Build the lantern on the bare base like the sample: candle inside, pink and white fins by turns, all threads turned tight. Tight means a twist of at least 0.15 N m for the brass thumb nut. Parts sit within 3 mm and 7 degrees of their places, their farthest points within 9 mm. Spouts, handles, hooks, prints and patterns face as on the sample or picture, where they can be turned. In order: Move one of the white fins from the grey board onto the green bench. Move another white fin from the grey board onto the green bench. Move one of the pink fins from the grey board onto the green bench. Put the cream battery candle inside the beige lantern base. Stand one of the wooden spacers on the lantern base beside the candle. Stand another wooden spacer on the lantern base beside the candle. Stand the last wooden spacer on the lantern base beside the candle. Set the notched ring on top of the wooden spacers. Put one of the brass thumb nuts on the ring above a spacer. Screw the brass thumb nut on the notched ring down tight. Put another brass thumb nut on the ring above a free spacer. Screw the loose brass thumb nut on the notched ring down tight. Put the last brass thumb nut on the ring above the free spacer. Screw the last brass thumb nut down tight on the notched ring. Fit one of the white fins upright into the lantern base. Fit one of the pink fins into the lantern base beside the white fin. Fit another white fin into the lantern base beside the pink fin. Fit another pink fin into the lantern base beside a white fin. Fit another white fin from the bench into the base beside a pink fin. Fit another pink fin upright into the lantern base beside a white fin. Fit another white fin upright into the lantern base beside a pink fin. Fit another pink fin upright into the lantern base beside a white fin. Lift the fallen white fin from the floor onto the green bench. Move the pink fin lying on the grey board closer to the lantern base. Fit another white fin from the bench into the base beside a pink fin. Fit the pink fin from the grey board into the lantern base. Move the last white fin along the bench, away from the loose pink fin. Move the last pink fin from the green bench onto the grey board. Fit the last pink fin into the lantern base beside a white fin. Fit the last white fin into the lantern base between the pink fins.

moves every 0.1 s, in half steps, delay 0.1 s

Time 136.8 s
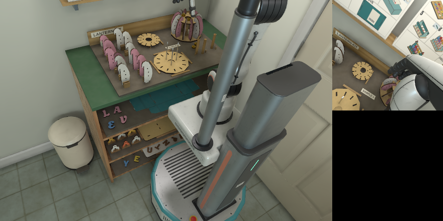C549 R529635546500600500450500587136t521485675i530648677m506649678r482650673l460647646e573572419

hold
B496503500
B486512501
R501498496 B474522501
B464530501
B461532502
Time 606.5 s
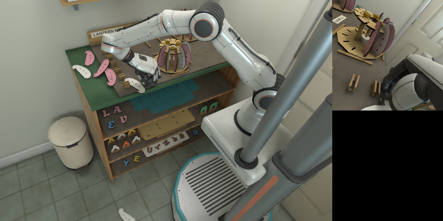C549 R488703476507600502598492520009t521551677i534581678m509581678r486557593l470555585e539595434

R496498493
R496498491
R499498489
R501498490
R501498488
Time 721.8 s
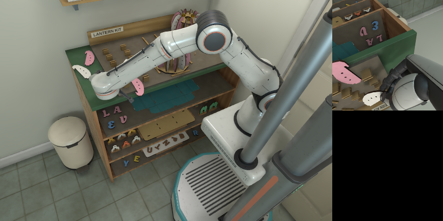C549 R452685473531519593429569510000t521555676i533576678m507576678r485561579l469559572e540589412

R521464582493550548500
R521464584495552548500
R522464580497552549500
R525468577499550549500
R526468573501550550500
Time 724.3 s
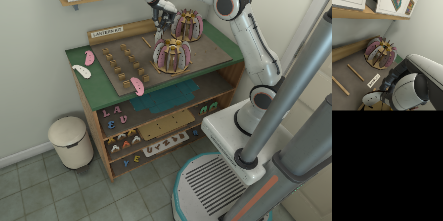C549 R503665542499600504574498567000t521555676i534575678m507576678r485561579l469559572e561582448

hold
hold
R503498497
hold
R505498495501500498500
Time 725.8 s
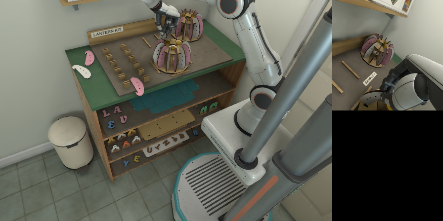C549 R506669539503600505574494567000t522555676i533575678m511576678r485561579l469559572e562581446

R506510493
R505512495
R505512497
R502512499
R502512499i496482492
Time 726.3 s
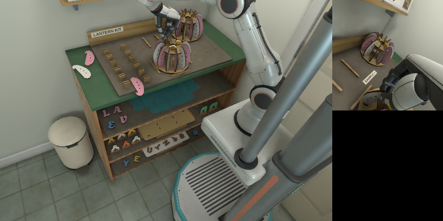C549 R507671539503600505574494567000t522555676i533575678m511576678r485561579l469559572e562581446

R502514499
R502514499
R502516499
R502498501500500500500
R502498499
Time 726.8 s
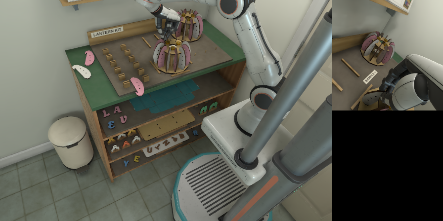C549 R507672539503600505574494567000t522555676i535575678m511576678r485561579l469559572e561581447

hold
Rt504535485
hold
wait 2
R502498501498504499500
R502498501494508498500
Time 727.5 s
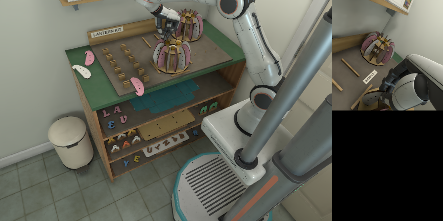C549 R507672539503600505575494566000t522555676i535575678m511577678r485561579l469559572e561582447

R503498503494506498500
R504498501
R502500499
R502504499
R502510499t505535484m497484491
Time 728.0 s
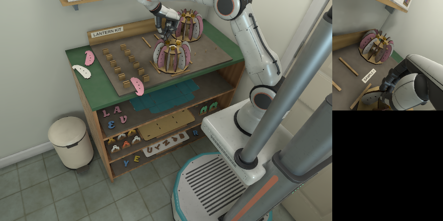C549 R507672539504600502576495565000t522555676i535575678m511577678r485561579l469559572e560583448

R502512499
R502512499
R502512499
R502512499
hold
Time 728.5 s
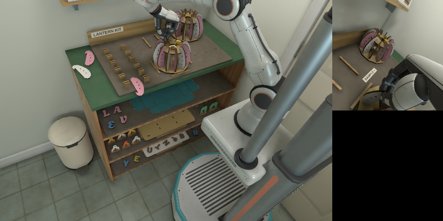C549 R507674539504600502576495565000t522555676i535575678m510577678r485561579l469559572e559584449

hold
R502512499
R502516499
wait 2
R502508499
R502504499t504527490i496487494m498488494
R502502499t501509497i498495498m499496498
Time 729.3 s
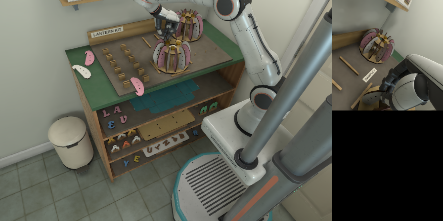C549 R507674539504600502576495565000t522555676i535575678m510577678r485561579l469559572e559584449

Rt500499500i500501500m500501500
Rt500499500i500501500
Rt500498500i500502500m500501500
Rt500498500i500502500m500502500
Ri500503500m500503500
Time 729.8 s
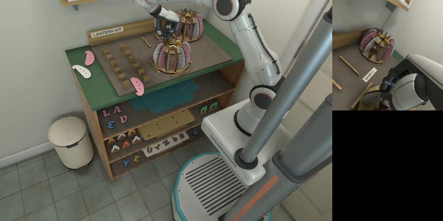C549 R507675539504600502576495565005t521552676i535578678m510579678r485561579l469559572e559584449

Rt500498500
R502496499t501500500i500503500m500502500r500498503l501498503
R504488501t500501500m499501500r500498505l500498504
R504478501t500501500i499502500r501495507l501497509
R502466499r501498509l500500506
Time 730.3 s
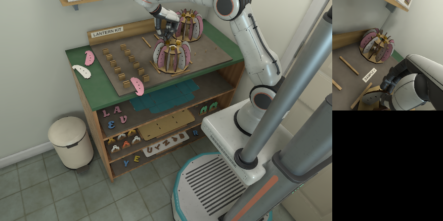C549 R507673539504600502576495565009t522551676i534581678m510582678r486558584l469557576e560583449

R502456499r500499506l501500503
R502448501r500501505l501500502
R501446496499498498500t500496500i500503500m500503500r500500503l501500502
R494464469494478484500i500504500m500504500r500500503
R483486441489456470500r500500502l500500502
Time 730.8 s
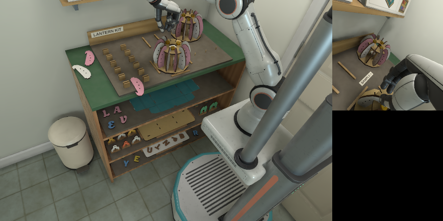C549 R506661536509600501572493569014t522549676i534584678m509584678r486557592l469557582e561581446

R475500423487446463500
R475504417486444461500l500499502
R476508411484442460500t500499500
R477514407484444460500l501499501
R481518408484446460500
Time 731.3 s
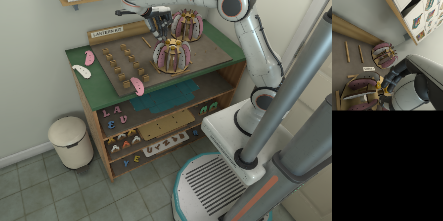C549 R501662514544590502522487597018t521547676i534586678m509586678r486557593l469556584e559577434

R483524410484446460500
R485526417483444462500
R488530422483446462500
R491532425484446459500
R494532430486448459500
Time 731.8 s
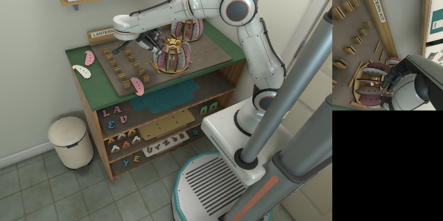C549 R498669493570568522468503595018t521547676i534586678m509586678r486557593l470555584e557575424

R495534432486448459500
R497534435488446460500
R499536435490446460500
R501536436491448458500
R500536440493448457500
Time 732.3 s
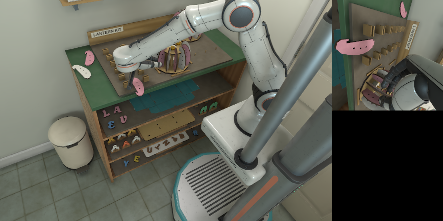C549 R497677477574541554433532567018t521547676i534586678m509586678r486557593l470555584e556575415

R500536440493446457500
R501536440494446459500
R503536441496446460500
R503538441497448458500
R503540443499446458500
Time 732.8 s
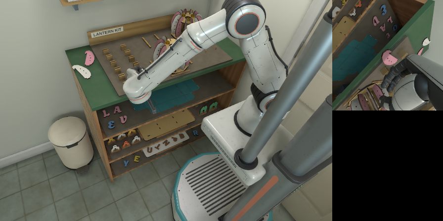C549 R495686462548516586428563529018t521547676i534586678m509586678r486557593l470555584e556575406

R502540445499446458500
R504540447499446458500
R503540451501446459500
R503540459505448458500
R501540467508448456500
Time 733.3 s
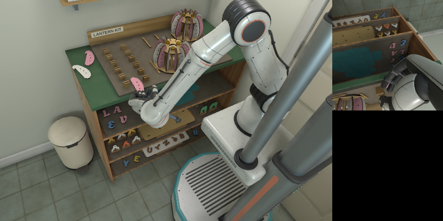C549 R493696449502502600453588500018t521547676i534586678m509586678r486557593l470555584e556576398

R496540476509448457500
R492542490509448457500
R489542501511450457500
R489534510509462465500
R491526510507474475500
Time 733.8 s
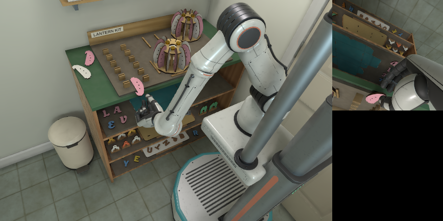C549 R488707445457499590492600497018t521547676i534586678m509586678r486557593l470555584e552579396

R494512507503486488500
hold
hold
R497498510
R493498519
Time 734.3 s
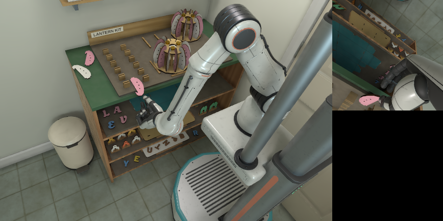C549 R486709447452500588497600499018t521547676i534586678m509586678r486557593l470555584e551579397

R489498524500502500500
R489498524
R489498526
R489498526
R490498522
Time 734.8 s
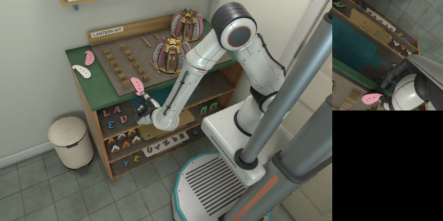C549 R483709453453500588497600499018t521547676i534586678m509586678r486557593l470555584e550580401

R491498518499500502500
R497498512
R501498504
hold
Rt500502500i500498500m499497500
Rt500504500i500496500m499495500
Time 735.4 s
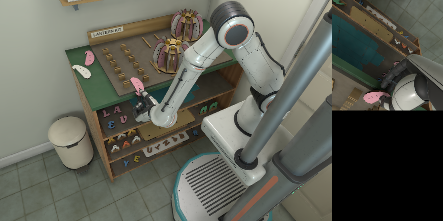C549 R481708456453499588496600499018t521547676i534586678m509586678r486557593l470555584e549580403

Ri500496500m500495500
Rt500504500i500496500m500495500
Rt500503500i500496500m500495500
Rt500503500i500496500m500495500
Rt500503500i500495500m500495500
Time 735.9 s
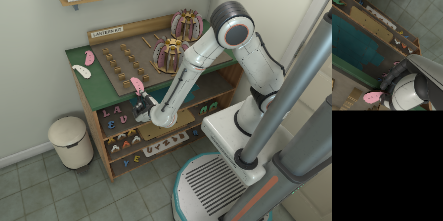C549 R482708456453499588496600499006t522552676i534580678m509578678r486557593l470555584e549580403

Rt500499500i500495500m500500499
Ri500495500
Rt500509497i499497498m500495497r500500499l500500499
Rt502520494i498495497m499490496r500500496l501501497
Rt503527491i497492496m499487495l501501496
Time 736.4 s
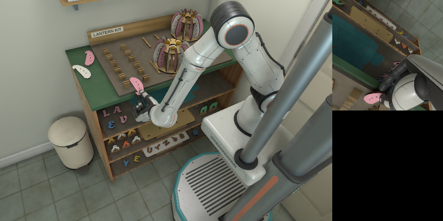C549 R482708456453499588496600499002t521552676i534575678m509576677r486557593l470555584e549580403

Rr500500496l501501496
Rt502523491i498489495r500500496l501501496
Ri498488495m499488494r500500496
R502496501r499501496l500501497
R502492501r499501496l500500497
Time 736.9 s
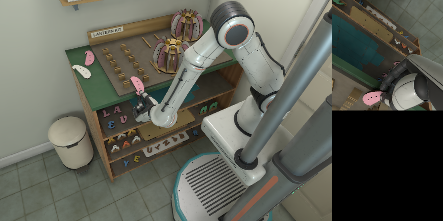C549 R482708456453499588496600499000t522555676i534577678m509576678r487557586l471557578e549580403

R502486501
R502480501t502522492r500501496l500501497
R502470501
R502460501
R502452501i497489496r499502498l500501498
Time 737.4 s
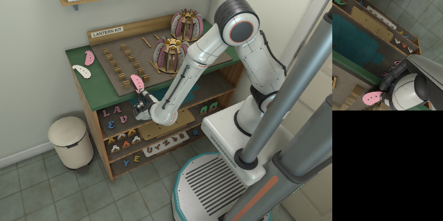C549 R482703456452500588496600498000t522555676i534577678m509576678r486558581l469558574e555576403

R502450501
R502456501
R501466502r500502499
R499480502
hold
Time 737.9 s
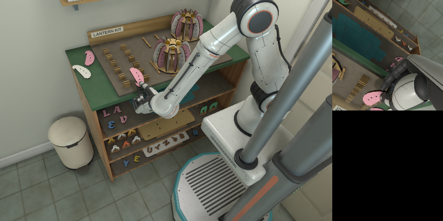C549 R482692456452500588497600498000t522555676i533577678m509575678r486560579l469559572e563571404

hold
R502498501
R502496501499502502500t502526490i497487495m499486493
R498494506495510511500t503532486i497484493m498483491
R492490514490522522500t503533486i497483493
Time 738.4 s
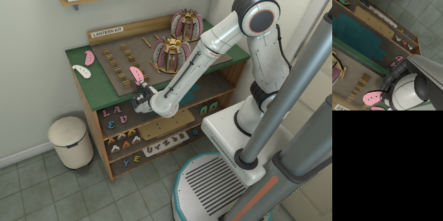C549 R482692456454500589495600498000t522555676i533577678m509575678r486561579l469559572e563571405

R485484525483536533500t503534485m498482490
R479478532478544544500
R478474536476548550500
R479474538476548550500
R481472540478548550500
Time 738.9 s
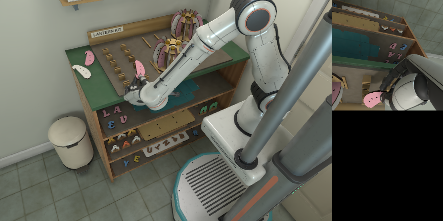C549 R478687464489506599457590489000t521555676i534577678m502573677r486561579l469559572e561571408

R480472542480550551500
R480472542480550551500i495482492
R484470543483548549500
R486468546485548550500
R485468548485550550500
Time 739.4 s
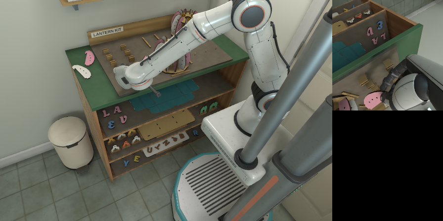C549 R475681475528530591419559505000t521555676i533577678m502573677r486561579l469559572e561572413

R487468550487550548500t503534485m505483491
R490468551487552548500
R494468552490552547500
R496466553490552547500t502534485m498485491
R499470551490552547500
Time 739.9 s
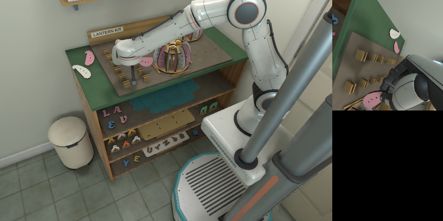C549 R473675488547559565413522543000t521554676i533576678m511574678r486561579l469559572e560573419

R503470552492554545500
R504470553492556544500
R506470553492558544500
R510472555495558542500
R515476554495558540500
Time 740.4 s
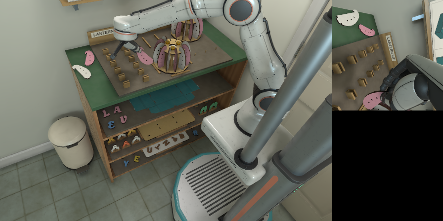C549 R473669501543584533444496583000t521555676i533576678m510574677r486561579l469559572e559575426

R517478552498558539500
R519478553500560539500
R521480553500562537500
R525480554501564535500
R527484553503564534500
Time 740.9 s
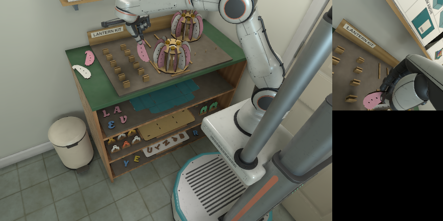C549 R476664514520597511502488599000t521555676i533576678m510574677r486561579l469559572e558577433

R531484554506564533500
R535486555509564529500t504534485m498483491
R537486555509566527500
R541490556512566526500
R549492559513566522500
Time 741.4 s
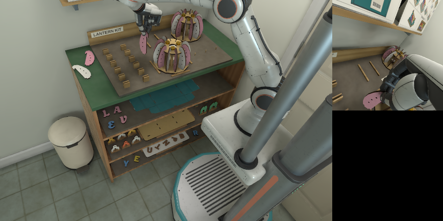C549 R483661529497599512562492578000t522554676i533576678m513574677r486561579l469559572e556582441

R560494564514568516500
R567496566512566509500
R582504563498556499500
R593514554484538490500
R588520536472520488500
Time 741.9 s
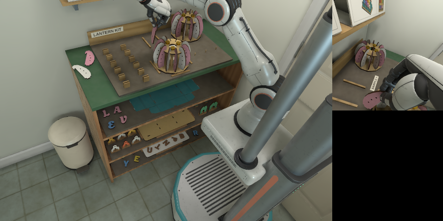C549 R500660547497598521595496531000t522554676i533576677m513574677r486561579l469559572e553594455

R571522513468506489500
R546514492475500493500t504534485i497484493m494483490
R524510481488498497500
R510502484
R504500493
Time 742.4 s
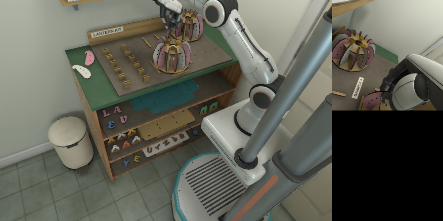C549 R514665547504600502596496527000t523562674i534574677m503571676r486561579l469559572e555596460

Rm504489494
hold
hold
Rm501487493
R503498497i495485494
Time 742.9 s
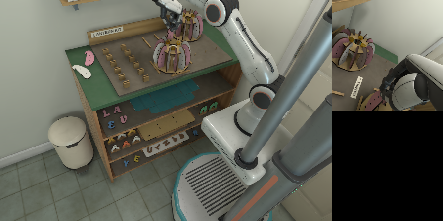C549 R514665547504600502596495527000t526563674i534574677m507571676r486561579l469559572e555596460

hold
R503498497
hold
hold
hold
R506496502
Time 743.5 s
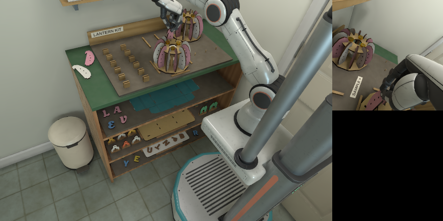C549 R514665546504600502596495527000t525563673i533575677m505570676r486561579l469559572e555596460

R507496504
R508494508
R509494513
R512492518
R511490520
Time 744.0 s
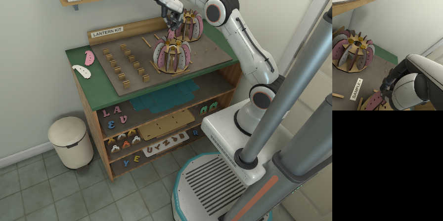C549 R515664549504600502596495527000t525563673i533575677m505570676r486561579l469559572e556597461

R507492512
R503496503
hold
hold
R493496502503488495500
R483492508506474491500
